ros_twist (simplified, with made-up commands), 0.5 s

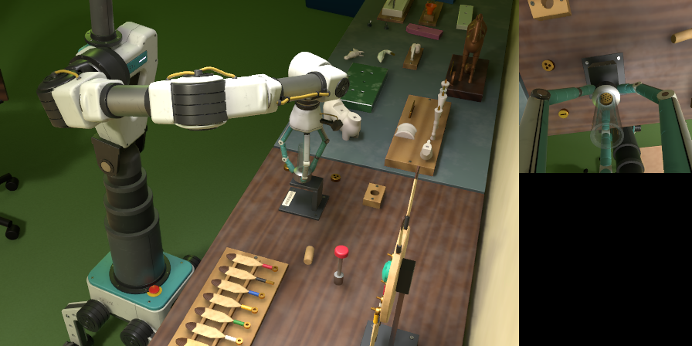R 504 108 107, 0 -1 -100, -53 -85 1, 40, tips 0 -25 199, 23 14 199, -22 14 199. Base. Camera 975 -1086 1088, -35 71 -61, 89 45 0

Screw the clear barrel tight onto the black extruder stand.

twist: {linear: {x: 0.000, y: -0.001, z: -0.001}, angular: {x: -0.01, y: -0.01, z: -1.99}}
gripper: {position: 0.025}
thumb: {thumb_x: 0.000, thumb_y: -0.003, thumb_z: 0.001}
index: {index_x: 0.000, index_y: 0.000, index_z: 0.000}
middle: {middle_x: 0.001, middle_y: -0.002, middle_z: -0.001}
cmd_vel: {linear: {x: 0.000, y: 0.000}, angular: {z: 0.000}}
